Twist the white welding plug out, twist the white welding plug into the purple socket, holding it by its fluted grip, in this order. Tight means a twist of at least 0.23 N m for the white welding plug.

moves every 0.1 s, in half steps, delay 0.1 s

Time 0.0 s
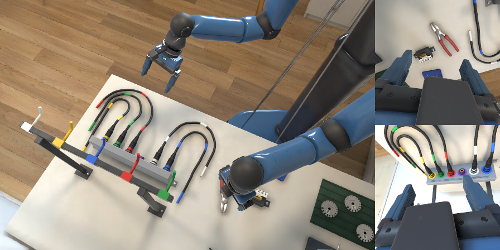C567 R469715382457583465580518443094e568690424 L532716286500600500450500587094e601682319

hold
R499498494503492501500 L500496500
R496496486507478505500 L500492500499500503500
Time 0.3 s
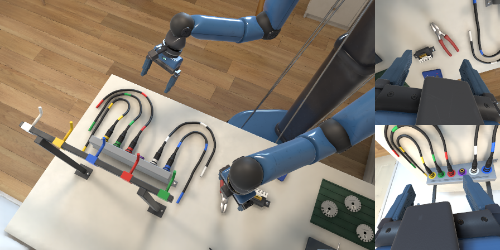C567 R469715382457583465581518444094e568690424 L532716286500600500450500587094e601682319

R493496476509462508500 L497488499497500506500
R493494467513452511500 L499486498497500506500
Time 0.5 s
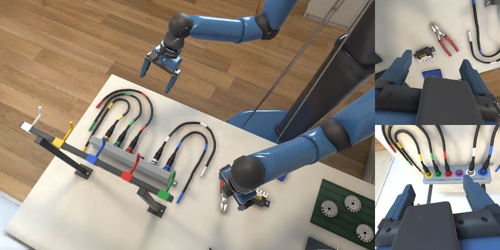C567 R469715380459583463586522454094e566689424 L532715286498600499450500587094e601682319

R491488461515440514500 L500484500495500507500
R490484455517430518500 L497480499496500509500
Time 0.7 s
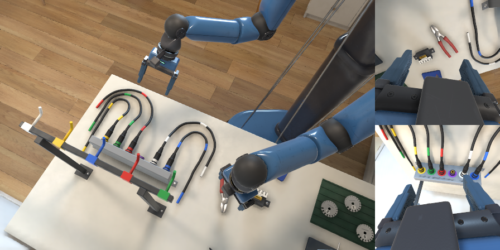C567 R467713375464584459593530480094e561688422 L532713286495600497450500587094e602683319

R490482450515422521500 L497478499495500512500
R491480449514418524460 L499476498495500512500
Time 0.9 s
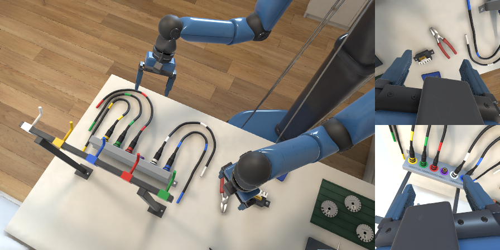C567 R466712371469584456593536502094e559687421 L532711286492600496450499587094e603683320

R493476448512416528460 L497476499494500510500
R494472450510416529460 L497474499494500510500
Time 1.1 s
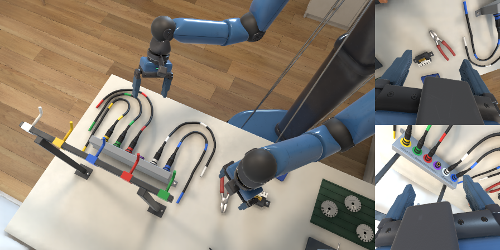C567 R465710365475583451584544532094e553686419 L531708286487599494450499587094e604684320

R497468451506416531500 L497474499495500512500
R498466453503416533460 L497476499495500512500
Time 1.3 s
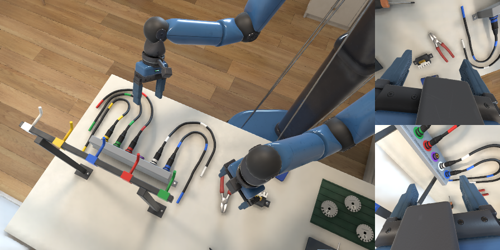C567 R465706358484582446557553563067e546682416 L531705286482598492450498587094e606684321

R499464454501418534460 L497476499494500510500
R502462455498418536500 L499474498494500510500
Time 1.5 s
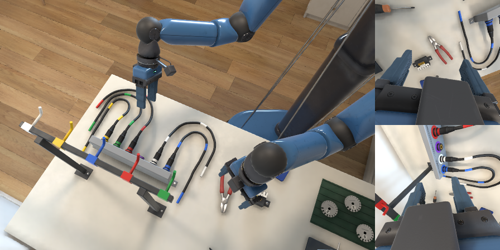C567 R465703354490581443535557575045e543681414 L531703285479597490450498587094e606685321

R503460457496420537500 L499474498495500512500
R504458459493420539500 L497476499495500512500
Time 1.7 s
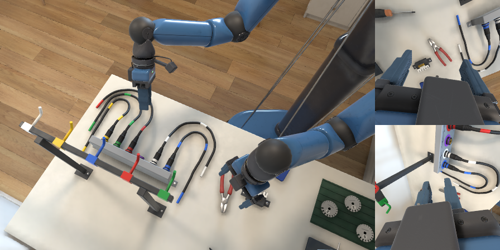C567 R465699349497580440502560580027e539678412 L531700285475596488450498587094e607685321

R503456461489424537500 L497476499494500510500
R504458467490432534500 L497478499494500510500
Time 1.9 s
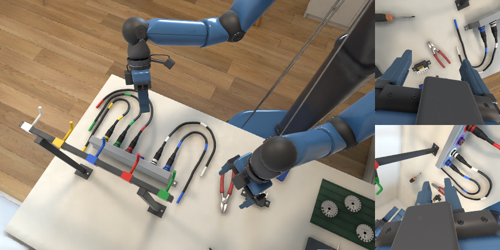C567 R465694344504578437470561573027e534675410 L530697285471595486450497587094e608685322

R505464472490442531500 L497482499496500509500
R505470476490450527500 L499484498497500506500
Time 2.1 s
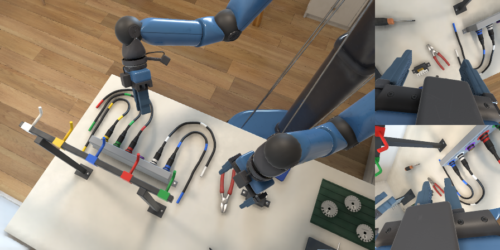C567 R466690341510576436445558560027e530672408 L530695285467593484451497587094e609686322

R506474483491460521500 L499486498499500505500
R505478485491470517500 L500490500499500505500
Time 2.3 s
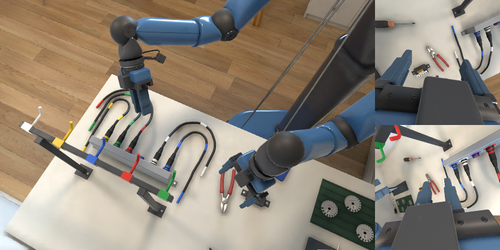C567 R466686338515575435428553544027e527668405 L530693285464592483451497587094e609686322

R502486492494482510500 L500494500
R501494497498492504500
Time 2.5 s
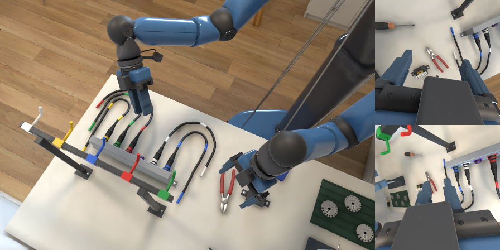C567 R467684337517574435422551537027e526667405 L530692285463591483451496587094e609686323

hold
hold
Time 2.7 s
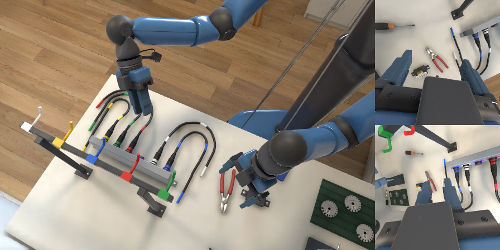C567 R467684337518574435422551536027e526667405 L530692285463591483451496587094e609686323

R501502502
R501506502 L501504502
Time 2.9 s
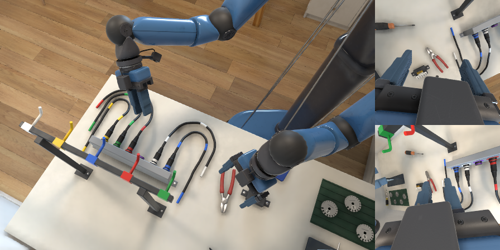C567 R467684337518574435422551536027e526667405 L530692285463591483451496587094e609686323

R500512500e500514500 L501512502e500514500
R500522500e499526498 L500522500e498526501
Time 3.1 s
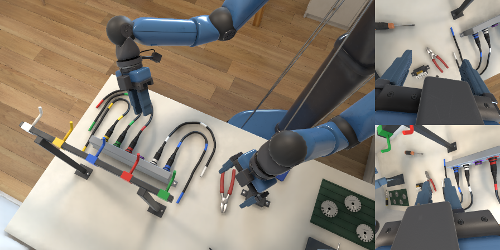C567 R467686337517574435422551536027e526668405 L530694285463591483451496587094e610687323

R500530500e500534500 L500530500e497534499
R500538500e500538500 L500538500e500538500
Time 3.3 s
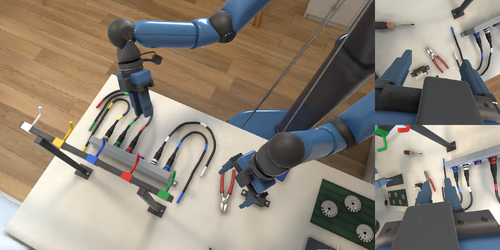C567 R467688337517574435422551536027e526670405 L530696285463591483451496587094e609689323

R500546500e503542501 L500546500e504542502
R500550500e503542501 L500550500e506542503
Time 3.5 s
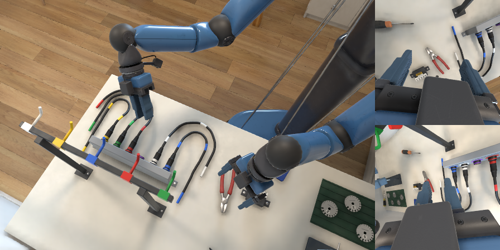C567 R466695337518574435422551536027e526677405 L530702285463591483451496587094e610695323

R502544499e503540501 L502544499e504540502
R503538501e500540500 L502538499e500540500
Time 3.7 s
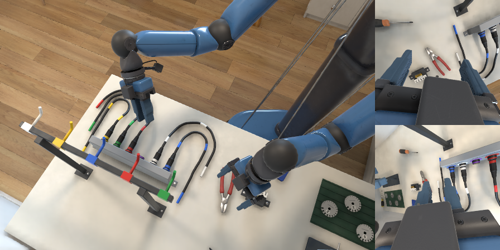C567 R466699337518574435422551536027e526679405 L530707285463591483451496587094e610698323

R501536502e500540500 L500536500e500540500
R500540500e500540500 L500538500e500540500
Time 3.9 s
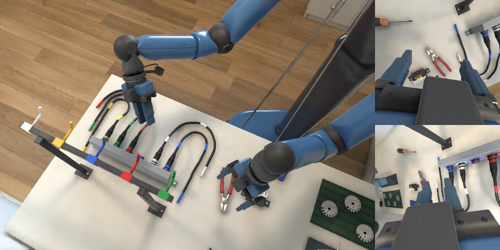C567 R467704337518574435422551536027e526686405 L530712285463591483451496587094e610704323

R500540500e500540500 L500540500e501540502
R500538500e500540500 L500540500e500540500
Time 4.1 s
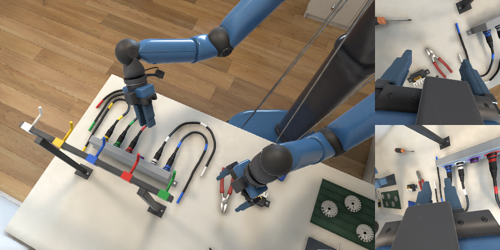C567 R467708337518574435422551536027e526688405 L530715285463591483451496587094e610707323

R500540500e500540500 L500540500e500540500
R500538500e500540500 L500538500e500540500
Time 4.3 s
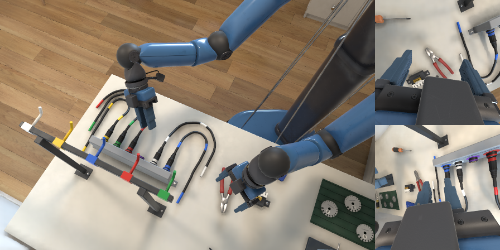C567 R467713337517574435422551536027e526695405 L530721285463591483451496587094e610713323

R500536500e500540500 L501536502e500540500
R500538500e500540500 L501538502e500540500
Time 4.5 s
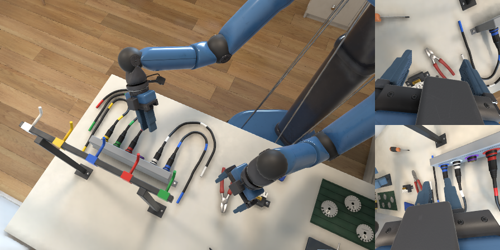C567 R467717337517574435422551536027e526699405 L530725285463591483451496587094e610718323

R500540500e500540500 L500538500e500540500
R500540500e500540500 L500540500e500540500
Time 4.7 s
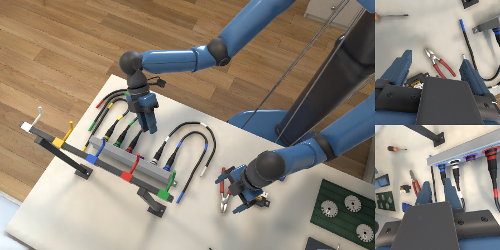C567 R467722337518574435422551536027e526704405 L530730285463591483451496587094e610722323

R500538500e500540500 L500538500e500540500
R501538502e500540500 L500538500e500540500
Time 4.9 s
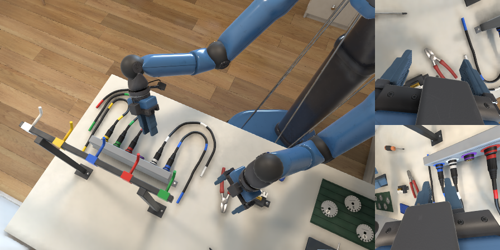C567 R466726337517574435422551536027e526708405 L530734285463591483451496587094e610727323

R501538502e500540500 L500538500e500540500
R500540500e500540500 L500540500e500540500
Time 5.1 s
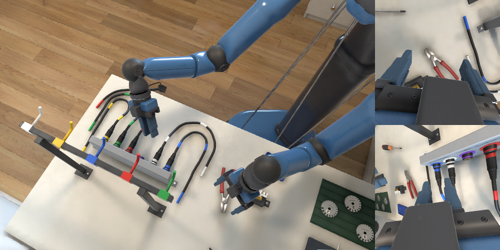C567 R467731337517574435422551536027e526713405 L530739285463591483451496587094e610731323

R502538499e500540500 L500538500e500540500
R502538499e500540500 L500538500e500540500
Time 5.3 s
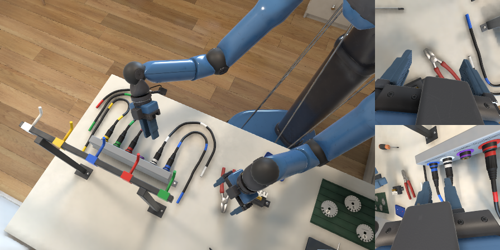C567 R467734337517574435422551536027e526715405 L530742285463591483451496587094e610733323

R500540500e500540500 L502540499e501540502
R500540500e500540500 L503540501e501540502
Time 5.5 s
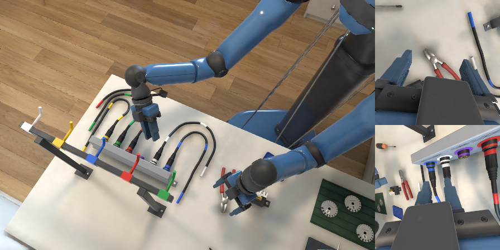C567 R467739337518574435422551536027e526719405 L529746285463591483451496587094e610738323

R500538500e500540500 L501538502e500540500
R500534500e500540500 L500536500e497540499
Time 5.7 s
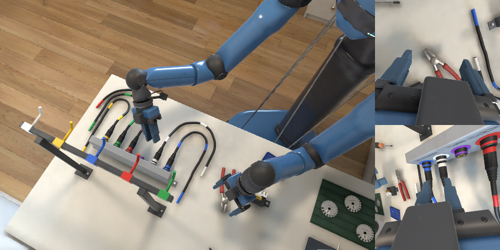C567 R467744337517574435422551536027e526726405 L530752285463591483451496587094e610744323

R501530502e497538499 L500530500e495538499
R501522502e497530499 L500520500e495532499
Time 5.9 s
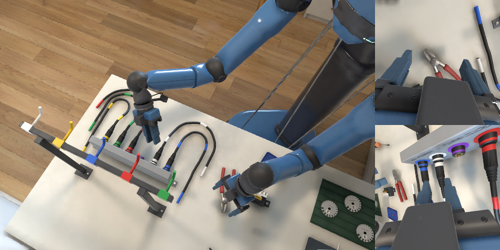C567 R467747337517574435422551536027e526728405 L530755285463591483451496587094e610747323

R500512500e497516499 L500512500e497518499
hold
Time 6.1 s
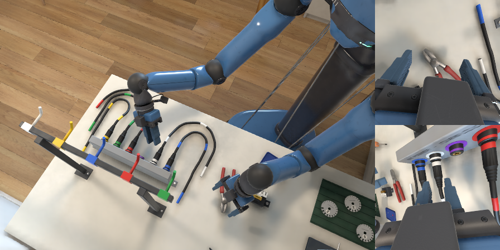C567 R467749337517574435422551537027e526732405 L530757285463591483451496587094e609750323

hold
R500510488500498496500
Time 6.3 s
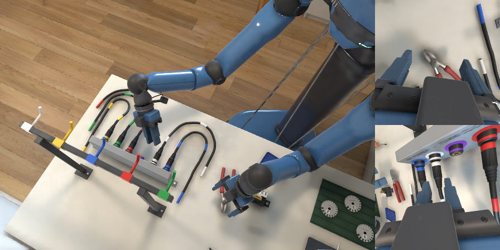C567 R466749337518574435422551536027e526732405 L530757285463591483451496587094e609751322

R502522476501498490500
R504532467500498488500
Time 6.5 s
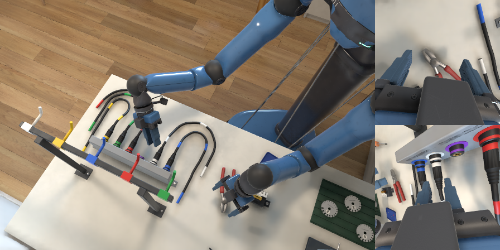C567 R467751335520573435423553536027e525732404 L530757285463591483451496587094e609751323

R507536468499496487500
R511534471496498486500
